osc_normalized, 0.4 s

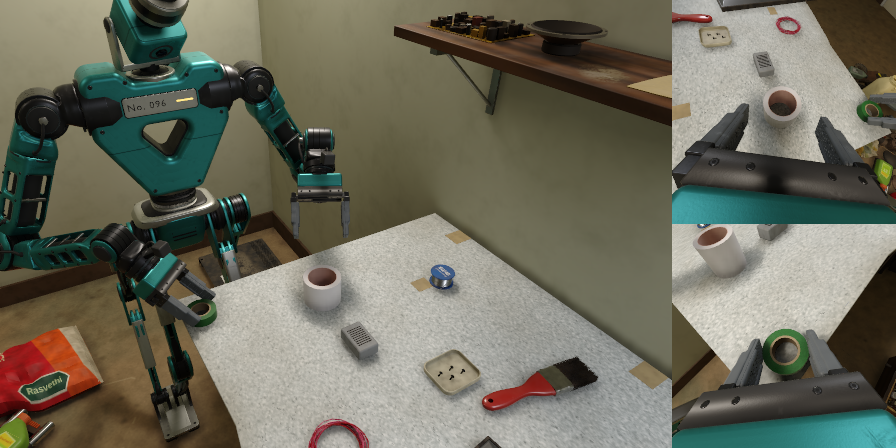R 404 -56 26, 51 57 -64, 74 -67 0, 60. L 421 214 130, 66 -35 -66, -46 -89 0, 94. Camera 1145 -181 694, -72 43 -55, 51 86 1

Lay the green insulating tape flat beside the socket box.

[0.013, 0.005, 0.083, 0.000, 0.000, 0.000, -0.13, 0.000, 0.000, 0.000, 0.000, 0.000, 0.000, -1.00]
